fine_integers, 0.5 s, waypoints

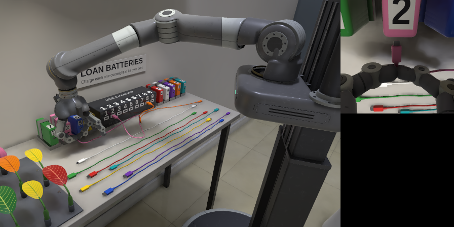R 703 108 52, -7 -2 -100, -49 -87 5, 0, tips 0 -11 159, 30 95 176, 0 7 161, -30 95 175. Base. Camera 223 848 608, 16 -88 -46, -97 -22 8
70273,10812,5217,29982,-7972,-954,0,0,-1096,15886,3034,9472,17571,0,712,16144,-3034,9524,17538,0,0,0

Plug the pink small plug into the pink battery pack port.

70526,10566,5031,29050,-7617,-1343,70,0,1269,14046,3034,9481,17563,0,-2810,12962,-3034,9486,17555,-21,0,4
